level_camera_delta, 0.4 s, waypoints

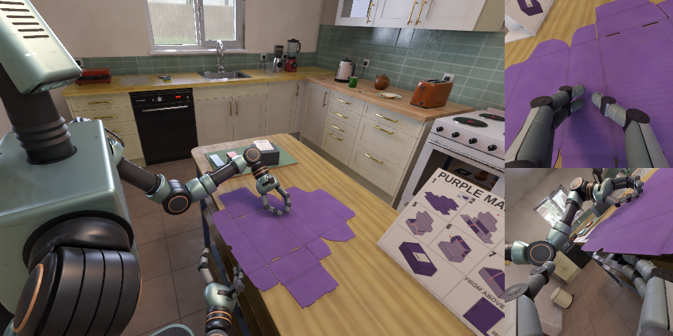R -72 604 461, -5 3 100, 77 64 2, 100, tips 0 -59 146, 12 57 147, -12 58 147. L 126 602 686, 50 65 -57, -86 30 -42, 10, tips 0 13 144, 12 -13 147, -12 -15 147. Base. Camera 1473, 1 52 85, 100 -3 0

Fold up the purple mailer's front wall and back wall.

R502502500500500500501i500500500m500500500 L498509501500500502502t500505503i500500500m500503499 B500500500
